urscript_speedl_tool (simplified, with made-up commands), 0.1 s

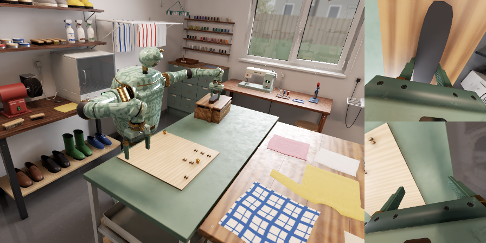R -165 582 902, 1 100 0, -64 0 -77, 110. L 311 615 1818, 0 100 0, -90 0 44, 48. Base. Camera 757, 3 42 91, 100 -7 0

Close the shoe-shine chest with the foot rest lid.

right: speedl(in_tool([0.000, 0.000, 0.000, 0.00, 0.00, 0.00]), a=5)
right: rq_move(0)
left: speedl(in_tool([0.000, 0.000, 0.000, 0.00, 0.00, 0.00]), a=5)
left: rq_move(168)
set_base([0.000, 0.000, 0.00])
